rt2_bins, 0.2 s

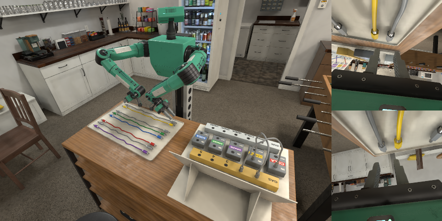R 439 -210 61, 1 -79 -61, 100 1 1, 30. L 434 234 62, -1 78 -62, -100 -2 0, 30. Base. Camera 1217 761 775, -66 -49 -57, -56 82 -5

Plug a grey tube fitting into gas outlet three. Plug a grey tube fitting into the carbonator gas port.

0 127 128 127 128 128 128 186 128 128 127 128 128 127 186 128 128 128
